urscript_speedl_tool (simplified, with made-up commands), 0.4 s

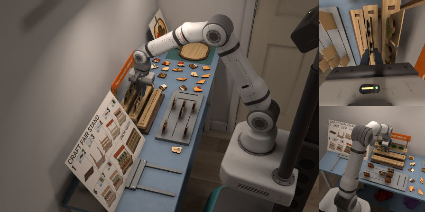R -95 1079 1354, -8 100 4, -96 -8 27, 15. Camera 2010, 0 65 76, 100 1 0

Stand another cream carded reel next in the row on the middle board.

speedl(in_tool([0.001, -0.001, -0.007, 0.00, 0.00, 0.00]), a=5)
rq_move(196)
